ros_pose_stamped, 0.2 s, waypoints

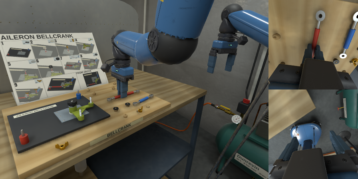R 417 -195 132, 0 0 -100, 0 -100 0, 94. L 506 233 32, 0 0 -100, -95 -31 0, 11. Camera -108 415 308, 87 -33 -37, -35 -94 2
right_pose: {position: {x: 0.4174, y: -0.1951, z: 0.1316}, orientation: {x: -1.000, y: 0.000, z: 0.000, w: 0.000}}
right_gripper: {position: 0.0940}
left_pose: {position: {x: 0.5055, y: 0.2333, z: 0.0316}, orientation: {x: -0.811, y: 0.585, z: 0.000, w: 0.002}}
left_gripper: {position: 0.0113}

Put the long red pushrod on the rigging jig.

right_pose: {position: {x: 0.4177, y: -0.1944, z: 0.1314}, orientation: {x: -1.000, y: 0.004, z: 0.000, w: 0.000}}
left_pose: {position: {x: 0.5025, y: 0.2374, z: 0.0672}, orientation: {x: -0.810, y: 0.587, z: 0.001, w: 0.002}}
left_gripper: {position: 0.0003}
